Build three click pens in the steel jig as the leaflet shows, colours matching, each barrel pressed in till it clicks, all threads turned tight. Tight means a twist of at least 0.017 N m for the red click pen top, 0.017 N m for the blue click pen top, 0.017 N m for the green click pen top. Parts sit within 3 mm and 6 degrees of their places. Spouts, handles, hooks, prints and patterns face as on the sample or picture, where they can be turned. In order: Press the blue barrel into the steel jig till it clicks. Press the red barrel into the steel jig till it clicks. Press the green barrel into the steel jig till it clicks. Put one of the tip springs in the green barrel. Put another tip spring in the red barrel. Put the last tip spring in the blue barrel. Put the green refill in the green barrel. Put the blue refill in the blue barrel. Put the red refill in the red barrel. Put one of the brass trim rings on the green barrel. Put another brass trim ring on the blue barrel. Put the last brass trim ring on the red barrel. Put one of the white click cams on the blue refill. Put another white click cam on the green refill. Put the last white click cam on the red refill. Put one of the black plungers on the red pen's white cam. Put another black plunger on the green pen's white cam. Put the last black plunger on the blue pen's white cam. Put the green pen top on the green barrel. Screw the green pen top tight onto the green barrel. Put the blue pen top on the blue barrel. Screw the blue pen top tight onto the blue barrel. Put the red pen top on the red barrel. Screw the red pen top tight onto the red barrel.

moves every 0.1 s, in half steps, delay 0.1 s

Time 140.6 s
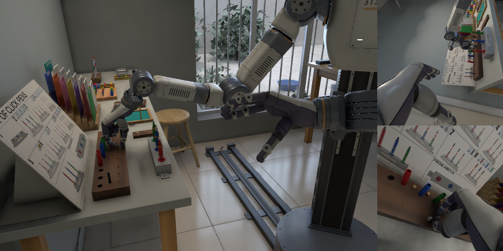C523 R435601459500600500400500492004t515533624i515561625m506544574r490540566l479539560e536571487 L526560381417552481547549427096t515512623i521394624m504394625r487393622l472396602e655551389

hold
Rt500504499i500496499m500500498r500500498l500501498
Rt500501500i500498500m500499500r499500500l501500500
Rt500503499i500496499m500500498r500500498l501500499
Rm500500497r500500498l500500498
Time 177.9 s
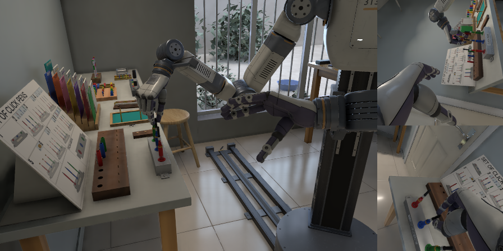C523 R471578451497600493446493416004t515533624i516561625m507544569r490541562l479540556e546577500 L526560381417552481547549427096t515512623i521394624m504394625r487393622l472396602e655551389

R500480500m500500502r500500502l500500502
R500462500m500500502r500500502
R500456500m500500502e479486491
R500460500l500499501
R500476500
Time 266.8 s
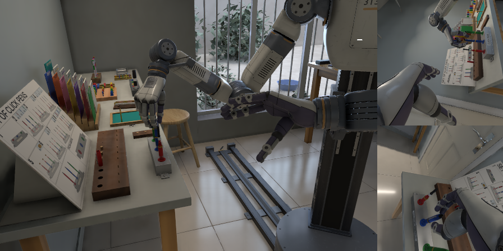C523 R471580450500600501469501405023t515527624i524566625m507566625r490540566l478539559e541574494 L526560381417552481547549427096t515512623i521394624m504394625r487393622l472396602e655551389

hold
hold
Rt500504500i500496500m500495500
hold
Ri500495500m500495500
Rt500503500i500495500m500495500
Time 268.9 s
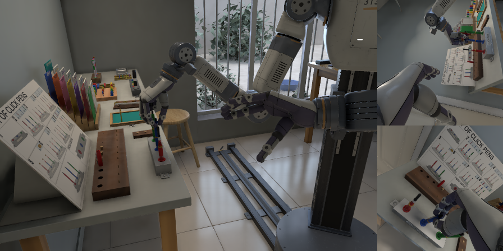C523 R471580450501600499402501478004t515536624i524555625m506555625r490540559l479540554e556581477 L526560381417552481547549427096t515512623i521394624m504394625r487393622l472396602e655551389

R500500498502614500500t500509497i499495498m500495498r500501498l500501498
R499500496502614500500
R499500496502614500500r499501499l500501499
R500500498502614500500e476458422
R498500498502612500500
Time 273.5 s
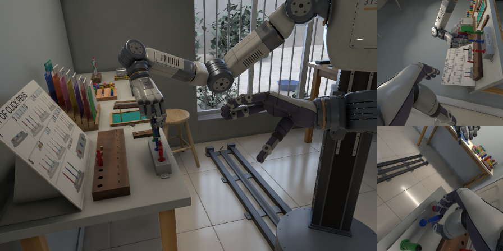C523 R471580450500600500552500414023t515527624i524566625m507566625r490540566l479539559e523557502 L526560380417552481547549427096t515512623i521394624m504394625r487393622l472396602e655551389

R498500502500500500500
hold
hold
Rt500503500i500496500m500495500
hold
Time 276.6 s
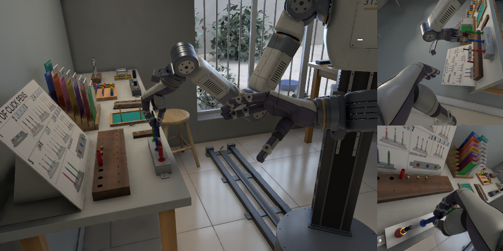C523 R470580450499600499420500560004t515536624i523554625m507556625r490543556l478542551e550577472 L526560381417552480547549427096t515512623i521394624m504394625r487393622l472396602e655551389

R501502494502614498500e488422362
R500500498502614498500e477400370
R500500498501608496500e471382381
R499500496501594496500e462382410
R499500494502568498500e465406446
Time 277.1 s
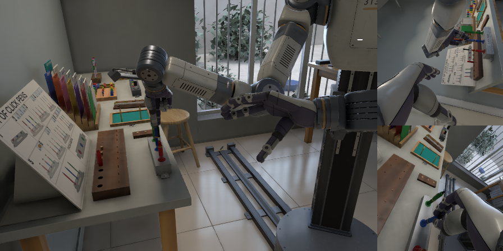C523 R470580450500600500514501599004t515536624i523554624m507556625r490543556l478542551e546551433 L526560381417552481547549427096t515512623i521394624m504394625r487393622l472396602e655551389

R499500494502534500500
R500500498500510500500t500508498i500497499
Rt500506498i500498499m499495498
hold
Rt500505499m500497499
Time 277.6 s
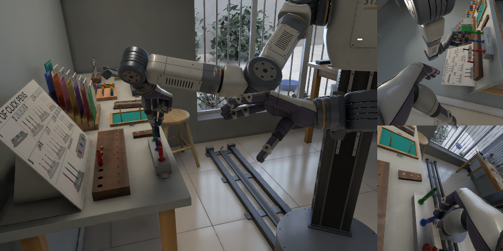C523 R470580450500600500536500593004t515536624i524554624m506556625r490543556l478542551e543545430 L526560381417552481547549427096t515512623i521394624m504394625r487393622l472396602e655551389

R500500498500498500500t500502500i500499500m500499500e503496494
R500500500500496500500t500499500i500501500m501501500e507494489
R500500498500492500500t500497500i500503500m500504500e508492487
R500500498500488500500t500495500i500505500m500505500e513494488
R500502498500480500500t500492500i501510501m500510500r500500503l501498502e520494483
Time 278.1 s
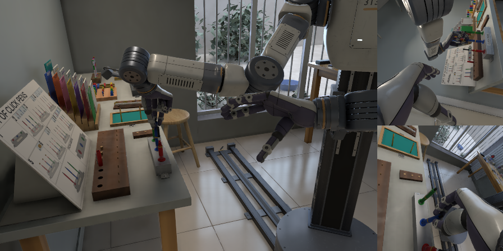C523 R470580450500600500532500595008t515534624i524556624m507558626r490543556l478542551e545544428 L526560381417552481547549427096t515512623i521394624m504394625r487393622l472396602e655551389

R500502500500468500500t500495500i500509501r500499504l500499503e532498480
R502500500500438500500m500504500r500498507l501498506
R502500500500410500500r500499504
R502500500500396500500r500500504l500500503e578570510
R502498502500392502500r500500502l500500502e562594546
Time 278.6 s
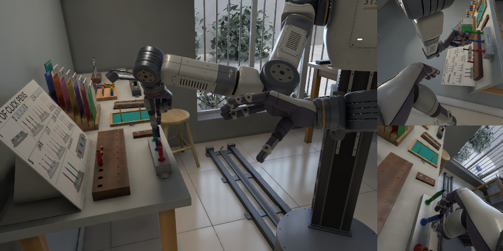C523 R471580449501600499483501599023t515528624i524566625m507566626r490541563l479539557e558551425 L526560380417552481547549427096t515512623i521394624m504394625r487393622l472396602e655551389

R502500502500390502500r500500502l500500502e546606577
R502502500500388500500r500500502
R500502500500390500500e524560561
R502500500500390500500r500499501
R502500502500390500500
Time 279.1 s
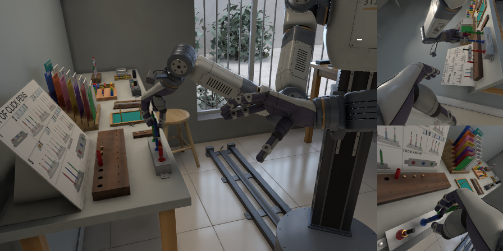C523 R471580449501600500415501552023t515528624i524566625m507566626r490541565l478540559e566568438 L526560381417552481547549427096t515512623i521394624m504394625r487393622l472396602e655551389

R500500502498390500500
R499502504498390500500
R498502502498390500500
R498500502498390498500
R498500502498390498500
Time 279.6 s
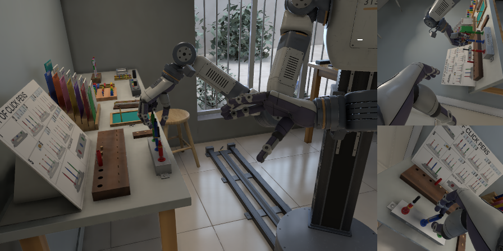C523 R471580449500600501408500460023t515528624i524566625m507566626r490540566l478540559e560576455 L526560381417552481547549427096t515512623i521394624m504394625r487393622l472396602e655551389

R499500504500390498500
R499502504500390498500
R498500502498390498500e418472597
R498500502498388498500e414462628
R499500506500390498500e411444638
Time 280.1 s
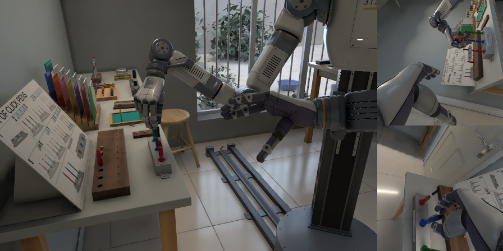C523 R471580449499600500489500401023t515528624i524566625m507566626r490540566l478540559e537571482 L526560380417552481547549427096t515512623i521394624m504394625r487393622l472396602e655551389

R499502506499394496500e411422620
R499500504499404496500e418412587
R499500504499420496500e434414555
R499500504500452498500
R499500504500482498500
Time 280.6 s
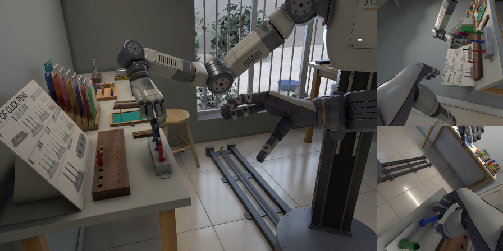C523 R471580450500600500565500424023t515528624i524566625m507566626r490540566l478540559e520553501 L526560380417552481547549427096t515512623i521394624m504394625r487393622l472396602e655551389

hold
hold
R498500502500500500500
hold
hold
R500500500t500505500i500495500m500494500
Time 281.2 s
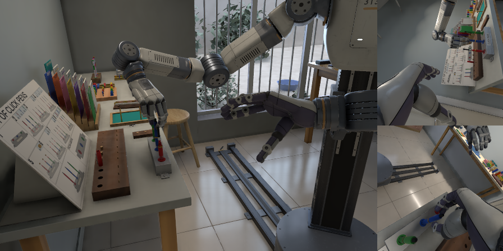C523 R471580450500600500568499427023t515528624i524566625m507566626r490540566l478540559e519553501 L526560381417552481547549427096t515512623i521394624m504394625r487393622l472396602e655551389

hold
Rt500505500i500494500m500494500
Rt500504500i500494500m500494500
Rt500504500i500494500m500494500
Rt500504500i500494500m500494499
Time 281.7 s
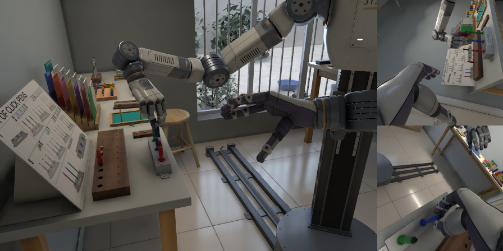C523 R471580450500600500568500427008t515534624i524557626m507557626r490540566l478540559e519553501 L526560381417552481547549427096t515512623i521394624m504394625r487393622l472396602e655551389

Ri500494500m500498499
Ri500498500m499497499
R500500500t500507498i499498498m499496498r500500499
Rt501511496i498496497m499494497r500500497l500500497
R500500500500512500500t501509497i499497498m500495498l501500497e504502516
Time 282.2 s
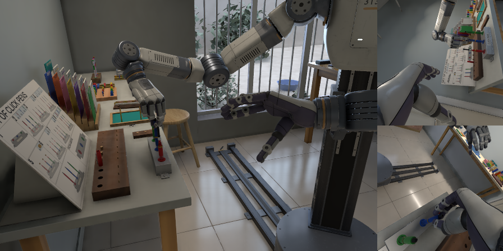C523 R471580450500600500568500427005t515535625i524555626m506556626r490540565l478540559e519553501 L526560381417552481547549427096t515512623i521394624m504394625r487393622l472396602e655551389

R500500500500532500500i499496499m500495498r500500497
R502500500500560500500t500508498r500500497l501501498
R502500500500586500500l500500498
R502500500500604500500r500500497l500500498
R502502500500610500500t500510497i499495499m500494498r500500497l500500498
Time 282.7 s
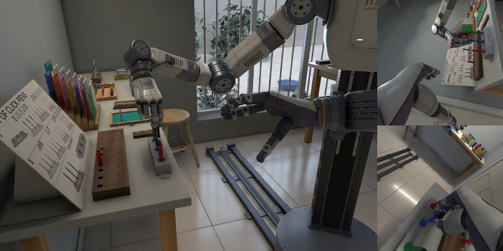C523 R471580450500600500518500402004t516536625i524555625m506555626r490540560l479540554e529563506 L526560381417552481547549427096t515512623i521394624m504394625r487393622l472396602e655551389

R502502500500610500500t500511496i499495498l500501498
R502502500502610500500m500493497r500501498l500501498e569556487
R502502498502610500500l500501498
R502502498500612500500m499493497r500501499
R500502498500610500500t499511497r500501499l500501499
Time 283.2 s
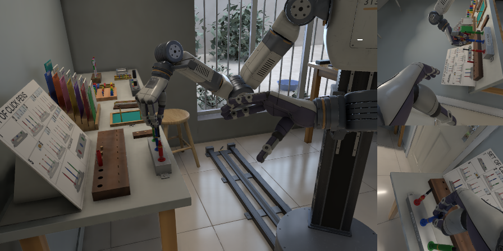C523 R471580450500600500437500423003t516536624i524554625m507555626r490541558l478541552e543574505 L526560381417552481547549427096t515512623i521394624m504394625r487393622l472396602e655551389

R499502496500610498500
R499502496502612498500e524520416
R501502496502612500500r499501499
R501502496502610500500
R499502496502610498500
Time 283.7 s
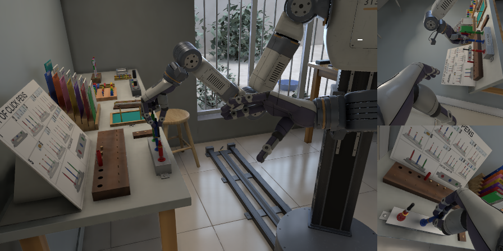C523 R471580450500600499402500517003t515536625i524554625m506555626r490542556l478542551e552580484 L526560380417552481547549427096t515512623i521394624m504394625r487393622l472396602e655551389

R498502496502612498500e501478369
R498502496502612498500e508462346
R501502494502612498500
R501502494504610498500e482434379
R498502498504612498500e478412374
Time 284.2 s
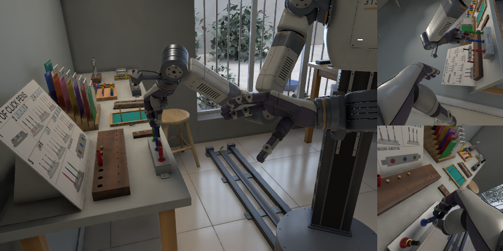C523 R471580450499600499459500591003t515536625i524554625m506555626r490542556l478542551e551571452 L526560380417552480547549427096t515512623i521394624m504394625r487393622l472396602e655551389

R498502498502612498500e473388370
R499502496500604498500e462380396
R501502494500592498500e455386429
R499502496502566498500e461416463
R500502498502534498500
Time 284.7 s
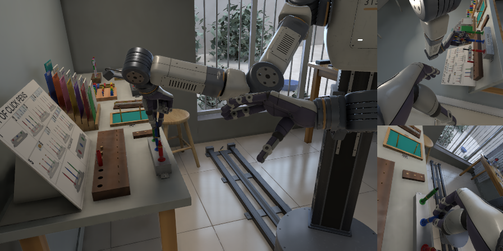C523 R471580450500600500535500594003t515536625i524554625m506555626r490542556l478542551e545549431 L526560380417552481547549427096t515512623i521394624m504394625r487393622l472396602e655551389

hold
hold
hold
R498502498498496500500t499506498i499498499m500497498
R498502498498494500500t500499500i500499500m500499500e507494493
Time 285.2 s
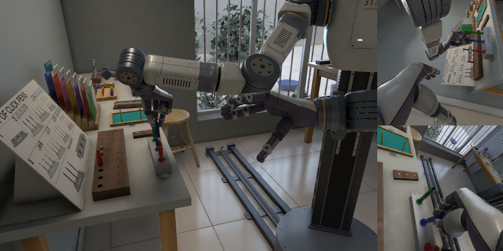C523 R471580450500600500543500590003t515536625i524554625m506555626r490542556l478542551e542543429 L526560381417552481547549427096t515512623i521394624m504394625r487393622l472396602e655551389

R498502500500490500500t500498500i500502500m500502500e511492489
R500502500500488500500t500496500i500504500m500504500e512492486
R500502498500480500500t500491500i501511500m500512500r500499502l500499501e520496483
R500500498500466500500t500491500i501512500m500513499r501497503l501498505e531500478
R500500500500434500500t500496500i500508500m500507499r500499506l500499503
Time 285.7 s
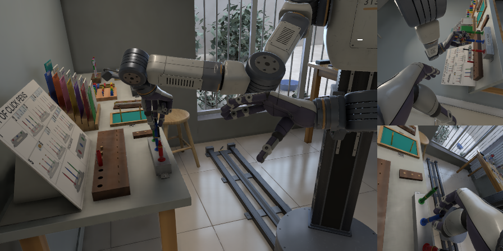C523 R470581449501600500529500596022t515527625i525564625m506565626r490541558l478541552e546542425 L526560381417552481547549427096t515512623i521394624m504394625r487393622l472396602e655551389

R502500500500406500500i499502500r500499504l501499506
R502500500500390502500m500498500r500500503l501499504e584578511
R502500502500388502500r500500502e569606552
R500500502500386502500r500500502l500500502e549616586
R500502500500384500500r500500502l500500502e536600590
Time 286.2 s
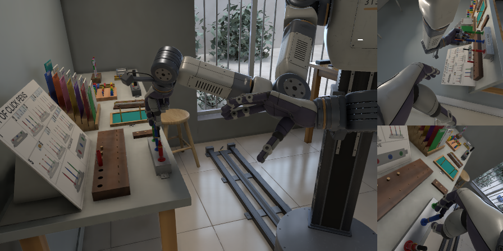C523 R471581450500600500443500582023t515527625i524566625m506566625r490540563l479539558e563562433 L526560380417552481547549427096t515512623i521394624m504394625r487393622l472396602e655551389

R502500500500384500500r500500502
R502500500500384500500r500500502e511552567
R502500500498384500500
R500502502498384500500
R499502504498384500500
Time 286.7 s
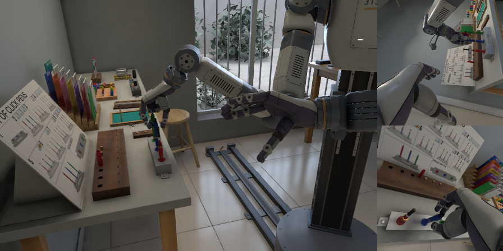C523 R471581449500600500400500495023t515527625i524566625m506566625r490540566l479539560e565575451 L526560380417552481547549427096t515512623i521394624m504394625r487393622l472396602e655551389

R499500504498384498500
R498500502498386498500
R498500502498384498500
R499502504498384498500
R499500504498386498500e417474589
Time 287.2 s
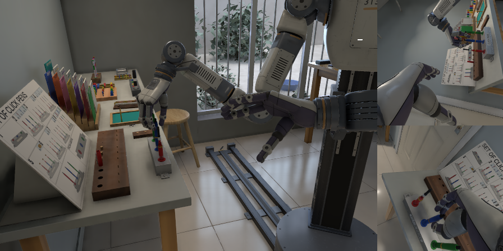C523 R471581450499600501450500413023t515527625i524566625m506566625r490540566l479539560e548576470 L526560381417552481547549427096t515512623i521394624m504394625r487393622l472396602e655551389

R498500502498384498500e411462620
R498500502500384498500e405444639
R499500504500386498500e404418629
R499500504499388496500e404398601
R497498504498400496500e414390570
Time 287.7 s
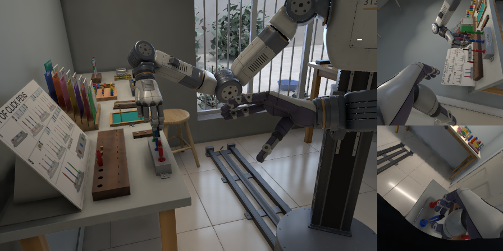C523 R471581449499600501547501412023t515527625i524566625m506566625r490540566l479539560e525560499 L526560381417552481547549427096t515512623i521394624m504394625r487393622l472396602e655551389

R497500506499418496500e430398539
R497498506500450498500
hold
hold
hold
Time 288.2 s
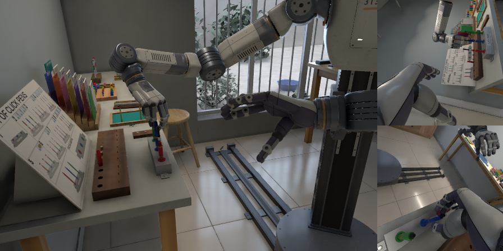C523 R471581450500600500577500436023t515527625i524566625m506566625r490540566l479539560e516547504 L526560381417552481547549427096t515512623i521394624m504394625r487393622l472396602e655551389

R498498500500500500500
Rt500506500i500496500m500495500
hold
R500500502t500506500i500495500m500495500
Rt500506500i500495500m500495500
Rt500505500i500495500m500495500
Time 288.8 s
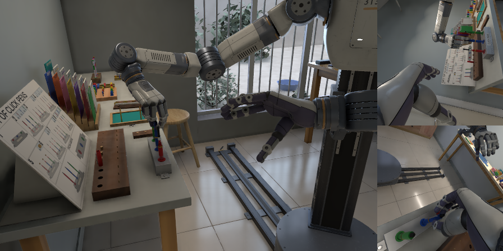C523 R471581450500600500577500436012t516533625i524561625m506561625r490540566l479539560e516547504 L526560381417552481547549427096t515512623i521394624m504394625r487393622l472396602e655551389

Rt499505500i500495500m500495500
Rt499501500i500495500m500500499
Ri500495500m500501499
Ri500494500
Rt500507498i499499499m500496499l500500499
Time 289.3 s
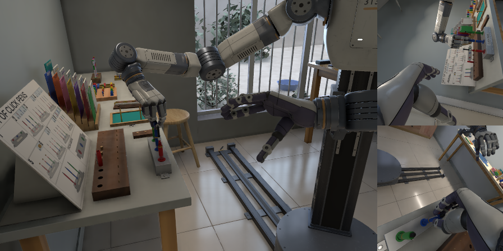C523 R471581450500600500577500436006t515535625i524554626m506559625r490540566l479539560e516547504 L526560381417552481547549427096t515512623i521394624m504394625r487393622l472396602e655551389

Rt501511497i499498498m500494499r500500498l500500497
Rr500500497l501500497
R500500498500504500500e499496508
R500500500500522500500i499497499m500495498r500500497l501501498e504496530
R500500500500544500500r500500497l500500498e513496555
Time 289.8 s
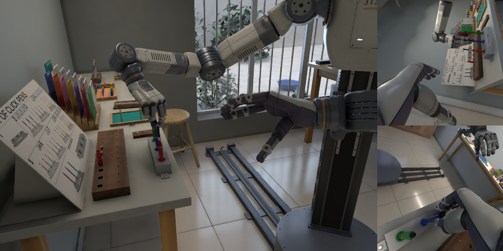C523 R471581450500600500577500436003t515538625i524554625m506558626r490540563l479539557e516547504 L526560381417552481547549427096t515512623i521394624m504394625r487393622l472396602e655551389

R502502500500572500500e531514569
R502502500500592500500r500500497l500500498
R502502500500606500500i499496499m499494497l500501498
R502502500500608500500t500510496r500501497l501501498
R502502500500612500500t500512496i499496498m500493497l500501498
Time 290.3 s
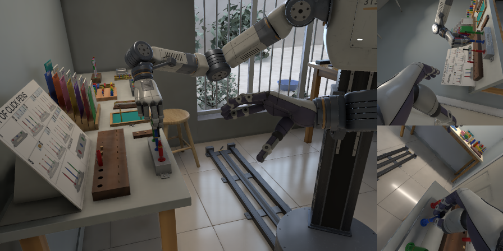C523 R471581450500600501515501401003t515538625i524554625m506558625r490540559l479540554e528555520 L526560381417552481547549427096t515512623i521394624m504394625r487393622l472396602e655551389

R500502500500612500500l500501498
R500502500498610500500t502512497r500501499e556552499
R500502498498608500500t504512496i499499500l500501499
R500502498500602500500t505511497m499491496r499501499
R500502498500588500500m499490495r499501499
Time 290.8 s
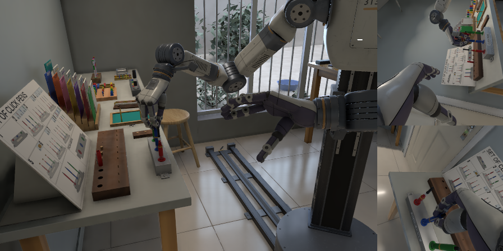C523 R471581450500600499428500430002t512539624i523552624m507560626r490541557l478542551e541567520 L526560381417552481547549427096t515512623i521394624m504394625r487393622l472396602e655551389

R500502498500554500500
R500502498500524500500t506511497r500502499
hold
hold
hold
